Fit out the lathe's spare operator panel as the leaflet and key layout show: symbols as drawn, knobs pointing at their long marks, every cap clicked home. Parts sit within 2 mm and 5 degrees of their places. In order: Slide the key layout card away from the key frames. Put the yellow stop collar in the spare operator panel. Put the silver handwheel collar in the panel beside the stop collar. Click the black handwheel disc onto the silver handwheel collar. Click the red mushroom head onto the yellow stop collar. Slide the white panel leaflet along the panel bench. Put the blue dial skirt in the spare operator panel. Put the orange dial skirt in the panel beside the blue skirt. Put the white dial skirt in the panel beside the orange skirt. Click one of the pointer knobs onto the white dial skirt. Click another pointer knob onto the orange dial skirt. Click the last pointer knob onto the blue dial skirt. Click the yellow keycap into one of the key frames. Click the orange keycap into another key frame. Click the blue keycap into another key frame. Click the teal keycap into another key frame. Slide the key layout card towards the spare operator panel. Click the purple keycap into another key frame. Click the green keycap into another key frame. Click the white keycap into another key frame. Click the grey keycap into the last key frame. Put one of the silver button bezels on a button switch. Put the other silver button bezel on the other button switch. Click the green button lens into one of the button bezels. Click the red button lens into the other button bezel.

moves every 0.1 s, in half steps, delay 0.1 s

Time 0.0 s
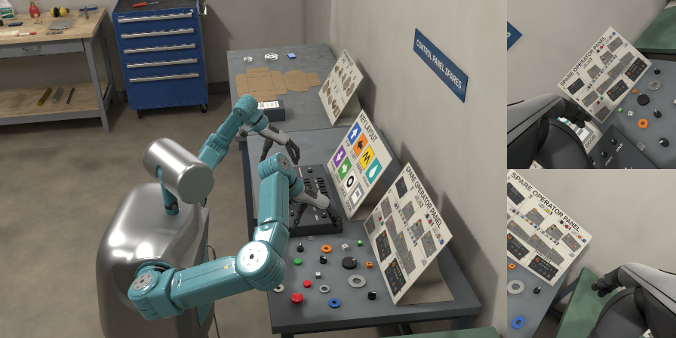C531 R524731554500600500599500488096t515488623i521606624m504606625e486706489 L504739657500600501401500512096t515512623i521394624m504394625e447744694

hold
R500496500 L500496500
R498484500e492478498 L498484500e500486500
R498468500e484456498 L498470500e498472500
R496454501e482444500 L496456501e494458500
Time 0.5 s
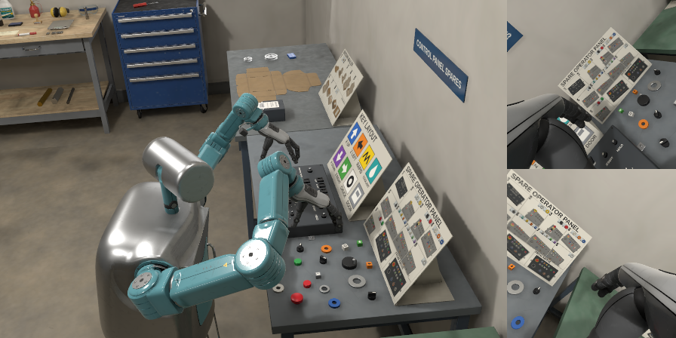C531 R524728554500600500599500488096t515488623i521606624m504606625e485705489 L504736657500600501401500512096t515512623i521394624m504394625e447743694

R498448501e481442501 L498448501e491446502
R500444500e481440503 L500442500500500498500e489436503
R500452500e485450502 L500452500e489446503
R500458500500500498500e487456501 L500460500e489454501
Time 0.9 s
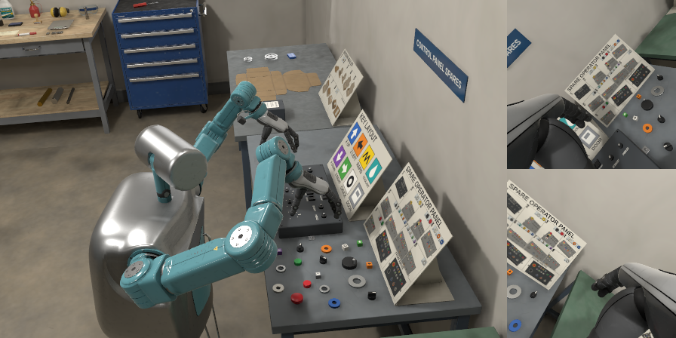C531 R524717554500600500599500488096t515488623i521606624m504606625e481692489 L503725657501600501401500512096t515512623i521394624m504394625e445732694

R500464500e490458500 L502464500e492458500
R500460498e487454501 L502458500e492452500
R500462498e489458501 L500460500e494454500
R502462500e491460504 L500462498e491456502
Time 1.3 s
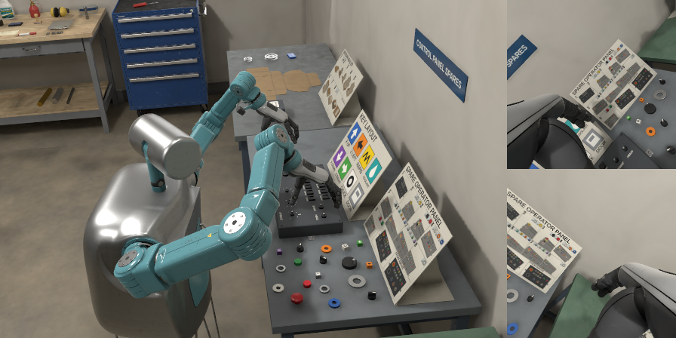C531 R524709554501600500599499488096t515488623i521606624m504606625e479683489 L504717657501600501401500512096t515512623i521394624m504394625e443722695

R502464500e493460504 L502464499e494458500
R502462500e491458502 L502462500e494456500
R500462500e491456502 L500462500e494454500
R500466500500500502500e491458502 L500466500500500502500e494460500
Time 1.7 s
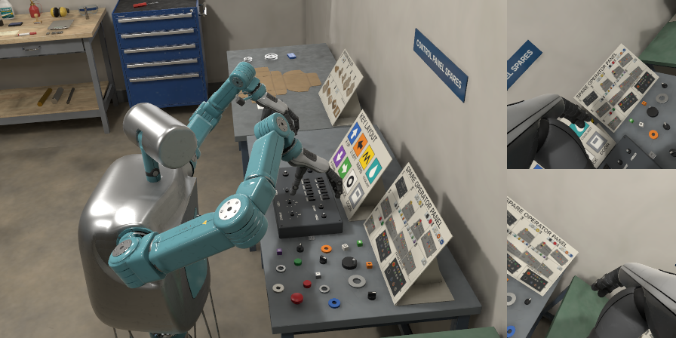C531 R524701554501600500599499488096t515488623i521606624m504606625e477674490 L504709657500600501401500512096t515512623i521394624m504394625e441712695

R502476500e494464499 L502476500e500474498
L502488500e502490499
hold
hold
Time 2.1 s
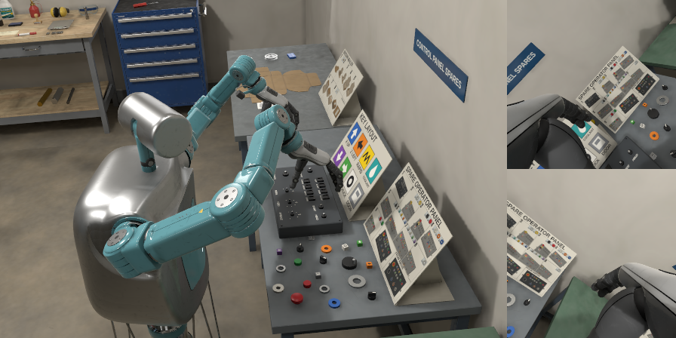C531 R524697554500600500599500488096t515488623i521606624m504606625e476667490 L504705657500600501401500512096t515512623i521394624m504394625e441706695

hold
hold
hold
R500500500
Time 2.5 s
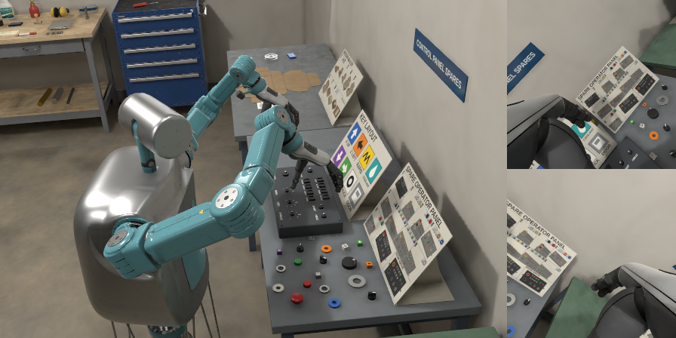C531 R524697554500600500599500488096t515488623i521606624m504606625e476668490 L504705657500600501401500512096t515512623i521394624m504394625e441706695

R500502500504500501500
R496506499511502505500e499502487
R491512502518504511500 L500500498
R489516503527506515500e499508473
R484520504536508521500e497512462
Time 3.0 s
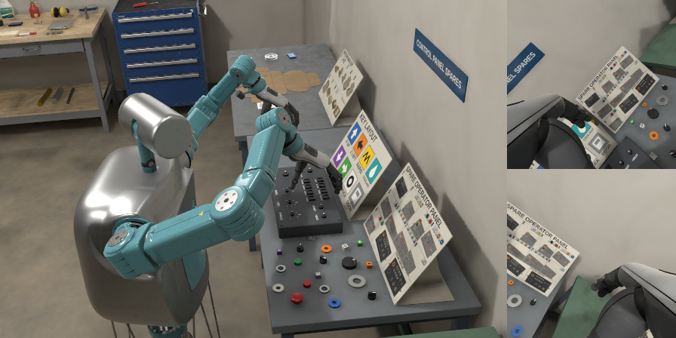C531 R523698555496600507599505487096t515488623i521606624m504606625e476668488 L504705657500600501401500512096t515512623i521394624m504394625e441706695

R481518503543512527500e495518453
R474516506551516533500e495526447
R470510505559520537500e491530438
R466502504563526545500e486534433
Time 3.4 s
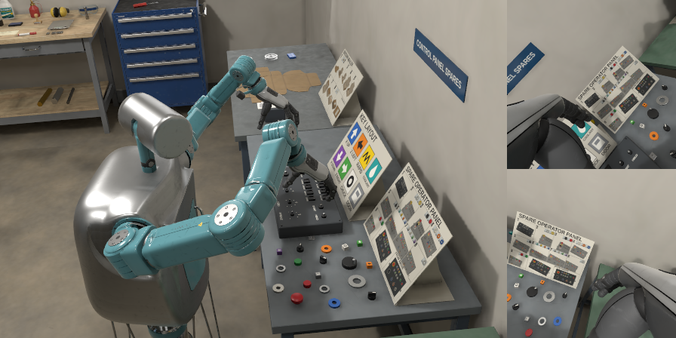C531 R518702557480591537595527484096t515488623i521606624m504606625e475672479 L504705657500600501401500512096t515512623i521394624m504394625e441706695

R465490502569532552500e480536429
R466476496575538562500e473538425
R471460485578542569500e466544421
R480448472580546577500e456546419
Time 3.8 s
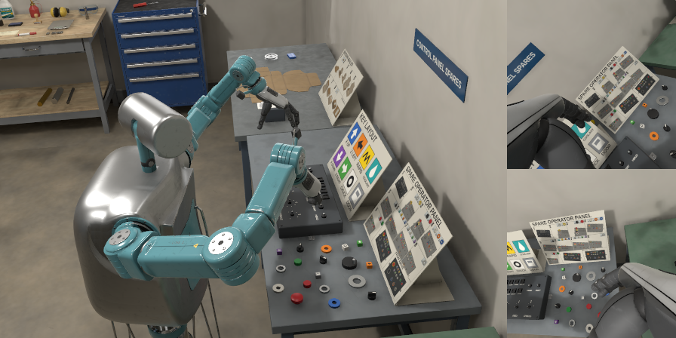C531 R511699559467551579574566488096t515488623i521606624m504606625e471679464 L504705657500600500401500512096t515512623i521394624m504394625e441706695

R492440459584552587500e448552419
R505436439586554593500e437550421
R520438418587556600500e432550425
R534446397587556606500e422546431
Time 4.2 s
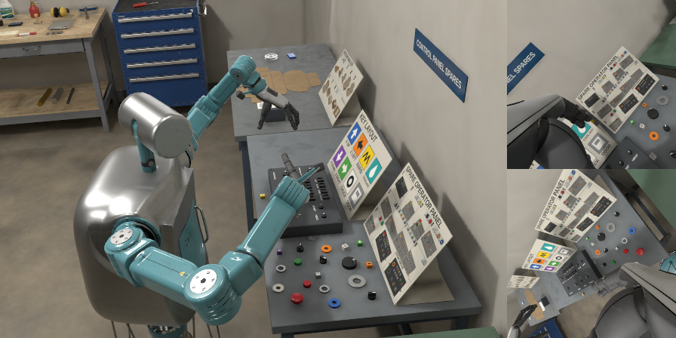C531 R509684552492481598523595520096t515488623i521606624m504606625e460689447 L504705657500600500401500512096t515512623i521394624m504394625e441706695

R542462379587554612500e415540438
R549484362589554615500
R548512347591554615500
R538540340593554614500
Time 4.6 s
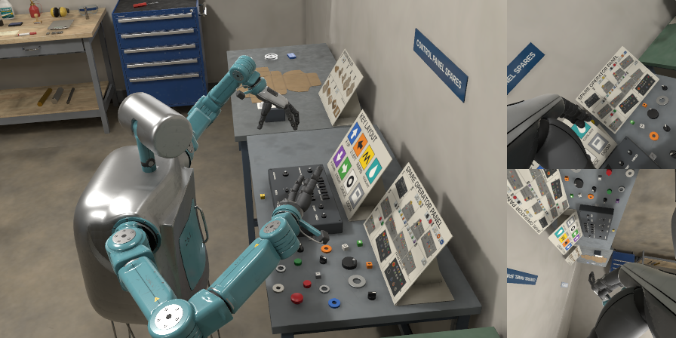C531 R521674526560449562474561575096t515488623i521606624m504606625e443697434 L504705657500600500401500512096t515512623i521394624m504394625e441706695

R524564339596554612500
R504588344595554608500
R483606354594554604500
R460618369593556599500
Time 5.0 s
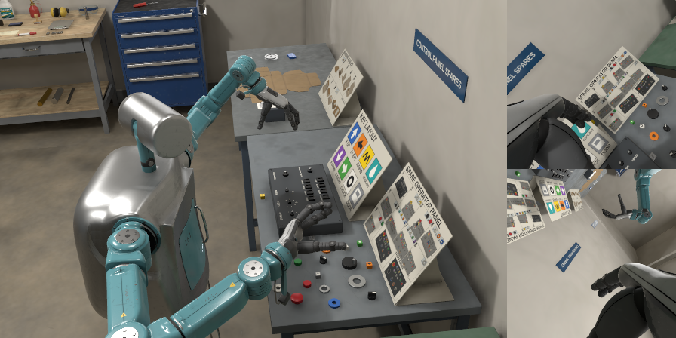C531 R528689490600496506493480598096t515488623i521606624m504606625e420702427 L504705657500600500401500512096t515512623i521394624m504394625e441706695

R440622386588556592500
R423620405582558586500
R413604419568558577500
R408584432552556566500
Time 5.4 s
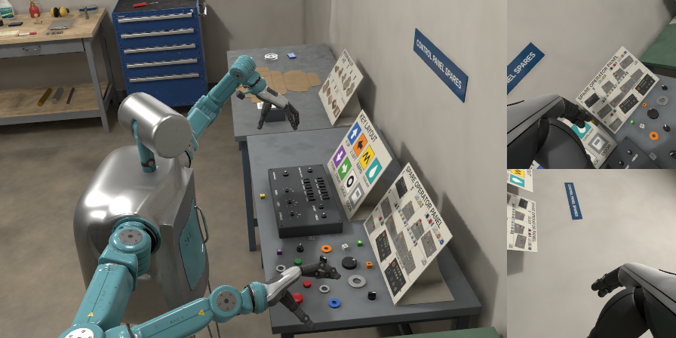C531 R515716465577563488557443559096t515488623i521606624m504606625e399700427 L504705657500600500401500512096t515512623i521394624m504394625e441706695

R407566444535550558500e436482517
R407554458526542554500e451488517
R410544472521536548500e459488517
R416536481518530542500e463480518
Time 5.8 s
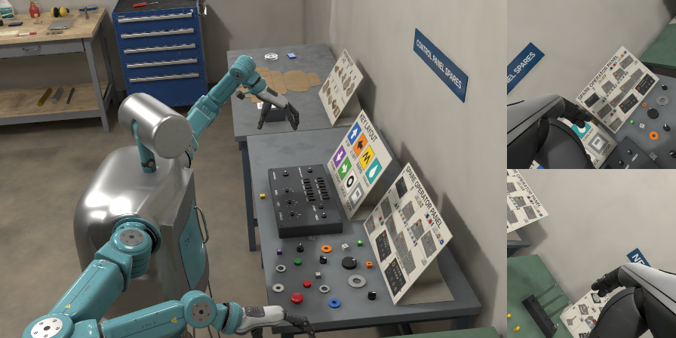C531 R494733452537592490592465516096t515488623i521606624m504606625e385696430 L504705657500600500401500512096t515512623i521394624m504394625e441706695

R424528489516526537500e469482515
R435520496513520532500
R449516498510516525500
R461512499506512518500
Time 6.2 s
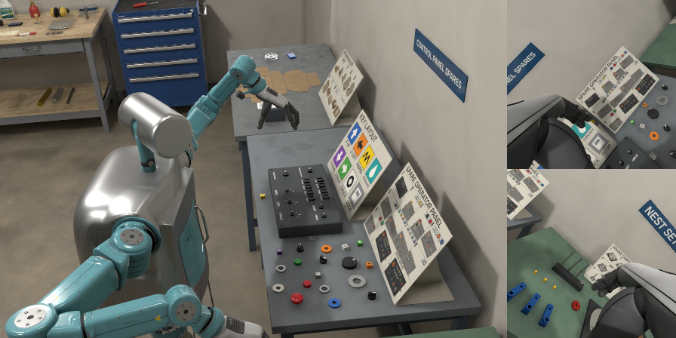C531 R477739450510599497599490495096t515488623i521606624m504606625e378692434 L504705657500600501401500512096t515512623i521394624m504394625e441706695

R475506502503508511500
R487502501502504507500
hold
hold
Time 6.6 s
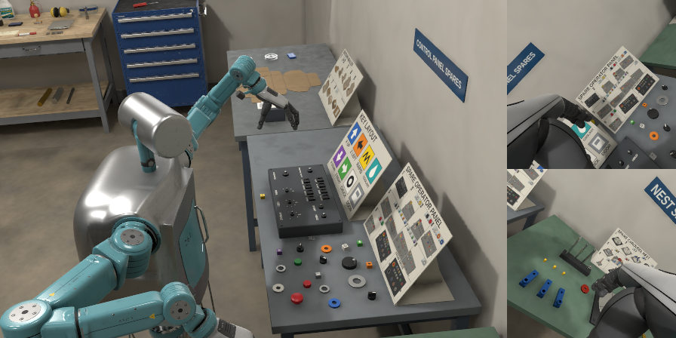C531 R470741450500600500599500488096t515488623i521606624m504606625e376691435 L504705657500600501401500512096t515512623i521394624m504394625e441706695

hold
hold
B500501499
B500507493
B500517482
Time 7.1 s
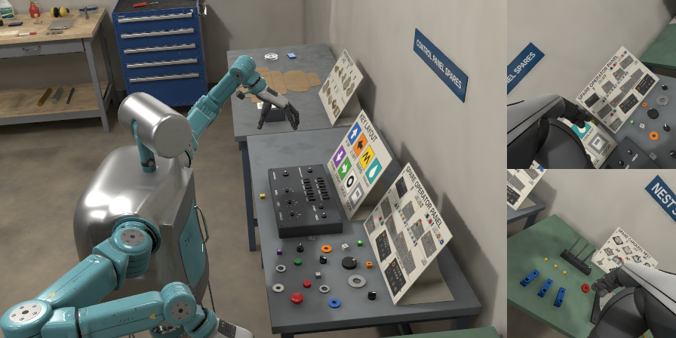C531 R470741450500600500599500488096t515488623i521606624m504606625e376691435 L504705657500600501401500512096t515512623i521394624m504394625e441706695

B500528469
B500539458
B501548449
B502555441
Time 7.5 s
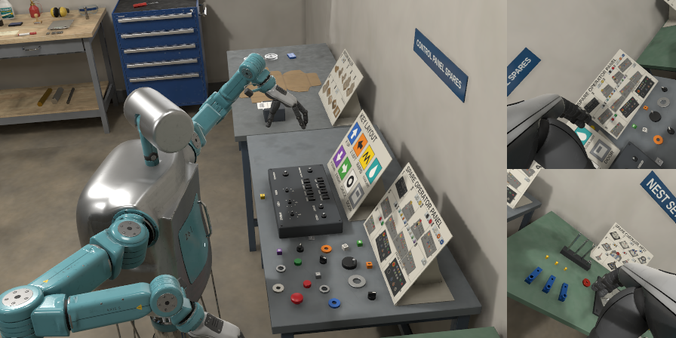C531 R462741456500600500598500480096t515488623i521606624m504606625e366691449 L513705659500600501402500520096t515512623i521394624m504394625e454706703

B502561434
B503564430
B503565429
B503564430
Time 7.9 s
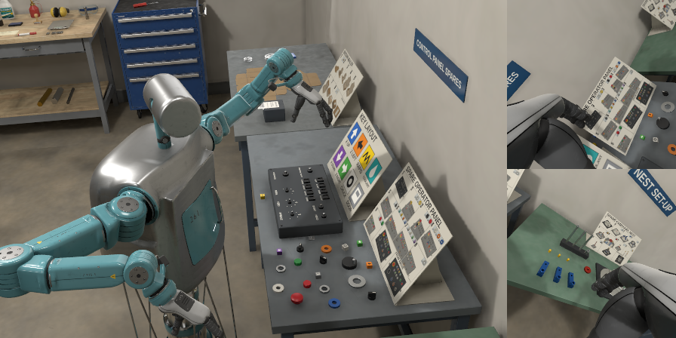C531 R445741473500600500592500461096t515488623i521606624m504606625e350691485 L535705662500600501408499539096t515512623i521394624m504394625e485706716

B502562433
B502558438
B502551445
B501542454
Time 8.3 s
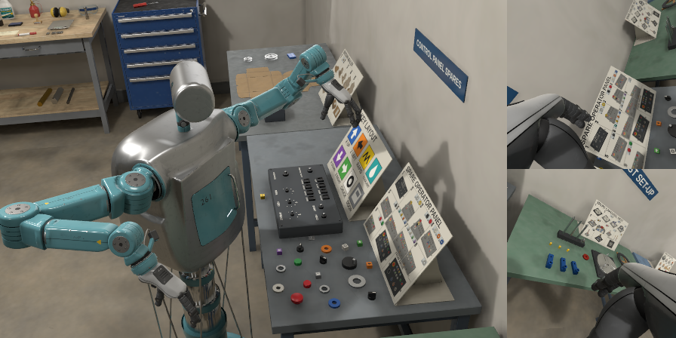C531 R431741494500600500582500443096t515488623i521606624m504606625e341691525 L558705661500600501418499557096t515512623i521394624m504394625e520706724

B500533464
B500523475
B500511487
hold
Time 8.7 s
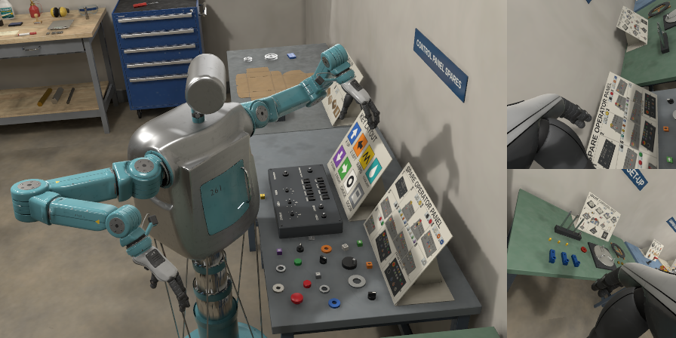C531 R426741507500600500575500434096t515488623i521606624m504606625e339691548 L571705658500600501425499566096t515512623i521394624m504394625e540706725

hold
hold
hold
hold
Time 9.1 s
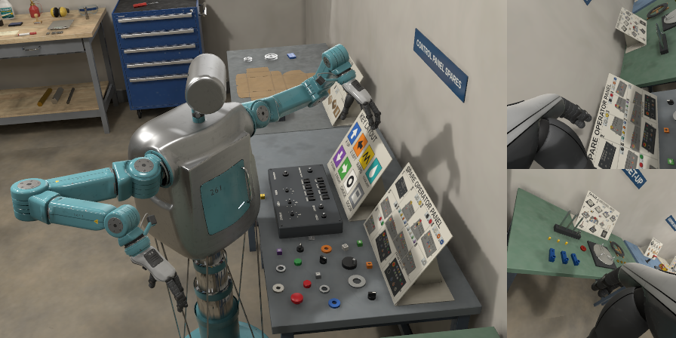C531 R425741506500600500575500433096t515488623i521606624m504606625e339691548 L571705657500600501425500567096t515512623i521394624m504394625e541706724

hold
hold
hold
hold
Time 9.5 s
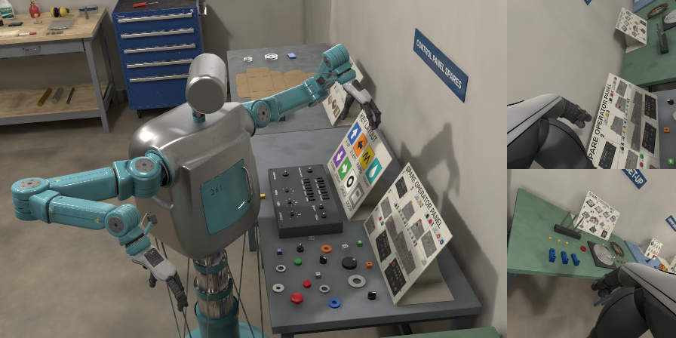C531 R425741507500600500575500433096t515488623i521606624m504606625e339691548 L571705657500600501425500567096t515512623i521394624m504394625e541706724

Li501500500m501500500
Li502500500m502500500
Li502500500
hold
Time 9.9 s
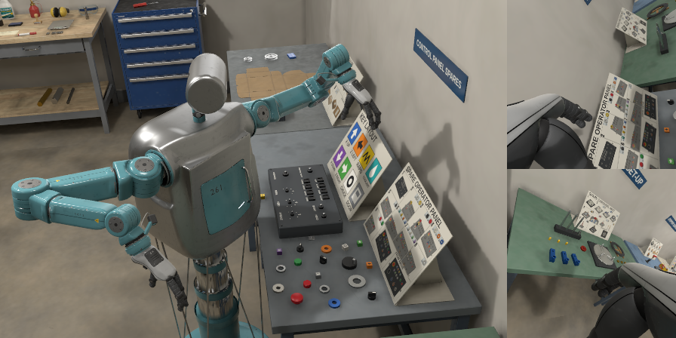C531 R425741507500600500575500433096t515488623i521606624m504606625e339691548 L571705657500600501425500567096t515512623i523395624m506394625e541706724

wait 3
L498502510498484500500t500497501i500506501m500503500
L497504520497468497500t500492501i500512501m500509500
L495506528497460497500t500489501i501514501m500512500e498524500
L496508534497460495500t500488500i501512500m500512500e490516508
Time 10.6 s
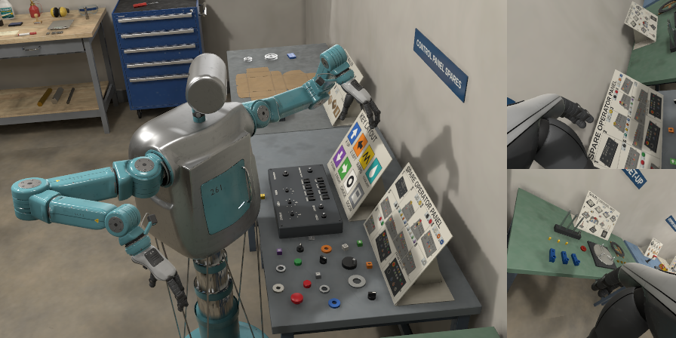C531 R425741507500600500575500433096t515488623i521606624m504606625e339691548 L571705659501600499419501558094t515509624i523401625m506398625e542709723

L496510540499460496500t500489500i500511500m500512500e490516508
L496510542500460498500t500488500i500511500m500512500e486508515
L498508541500462498500t500487500i500511500m500512500e477494527
L500506541501464496500t500488500i500512500m500512500e469484535
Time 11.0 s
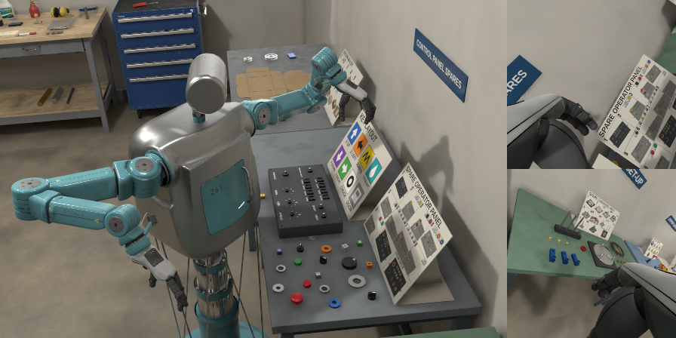C531 R425741507500600500575500433096t515488623i521606624m504606625e339691549 L570707667504600498405505532063t515494624i524417626m506414625e540713725

L502506542501468496500t500489500i500505500m500511500e467484535
L504506542501468496500t500492500i500504500m500505500e470486528
L509508546501466496500t500498500i500502500m500504500e468488529
L513510557501464496500t500501500m500501500e464496530
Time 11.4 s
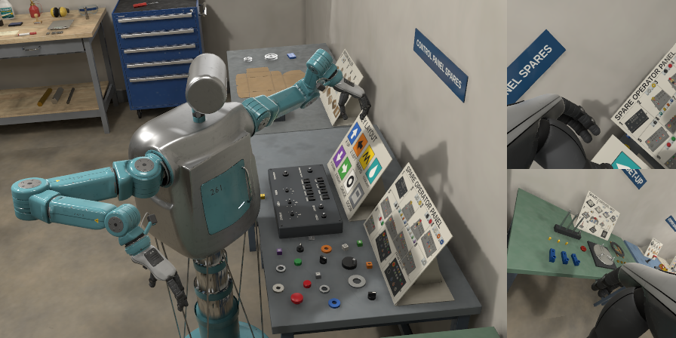C531 R425741507500600500575500433096t515488623i521606624m504606625e339691549 L571708676507600499401507508038t515480625i524427626m506427625e533710732

L520516571501462496500t500495499i500504499m500504499e457502531
L533522584501464496500t500498500i500501500m500501500
L545530592501470494500i500499500
L554540592501480494500
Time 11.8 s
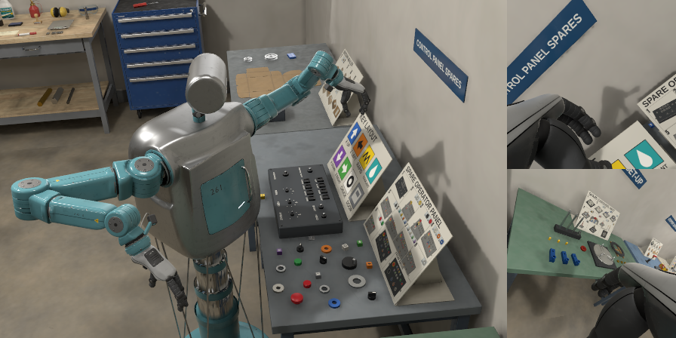C531 R425741507500600500575500433096t515488623i521606624m504606625e339691549 L575712690510599502402510482032t515477624i524430625m506430625e525711738

L556550588i500499500
L557558584503502497500
L558566580503510497500
L556572574500516498500e463548501
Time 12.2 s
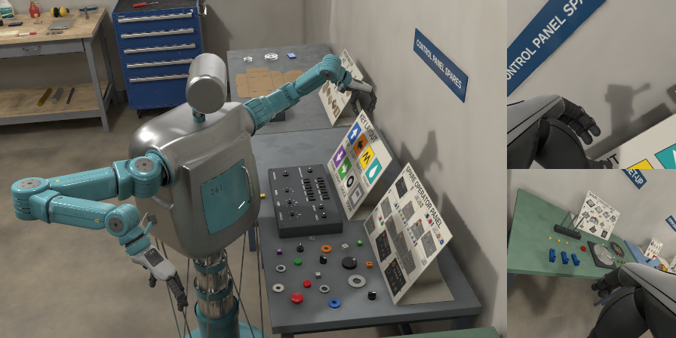C531 R425741507500600500575500433096t515488623i521606624m504606625e339691549 L587721708512599503404512474034t515478624i524428625m506429625e515719742

L552576566500520498500e472548495
L546574555500520498500
L536568544500518498500
L525558531500514498500
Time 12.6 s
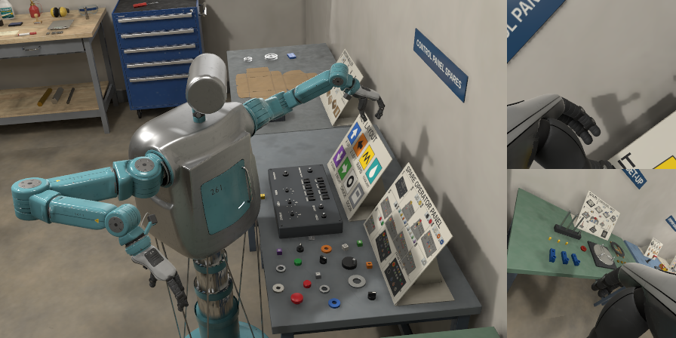C531 R425741507500600500575500433096t515488623i521606624m504606625e339691549 L597736722513599502402513486034t515478624i524428625m506429625e508727742

L516546518500510498500
L508524508
L504508501
hold
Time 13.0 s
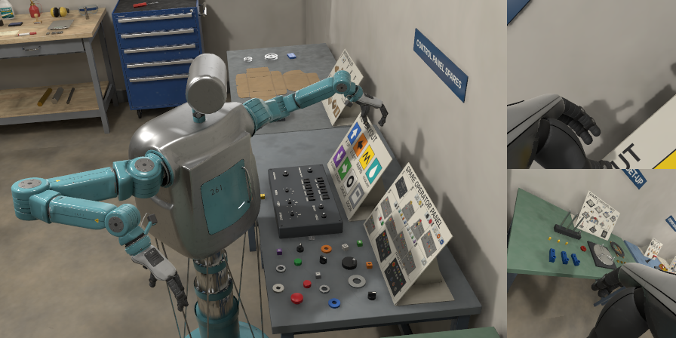C531 R425741507500600500575500433096t515488623i521606624m504606625e339691549 L601745727514599501401514493034t515478624i524429625m506429625e506730741

hold
L496522499
L494542499498502500500
L494550500
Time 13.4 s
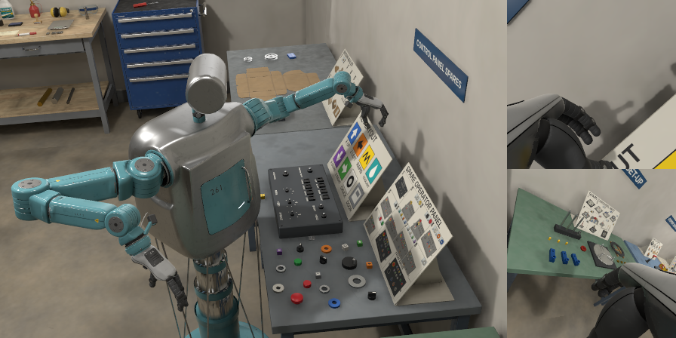C531 R425741507500600500575500433096t515488623i521606624m504606625e339691549 L601747727514599501401514493034t515478624i524428625m506429625e506731741

L494544500
L494534500
L494524499e487504501
L496514499
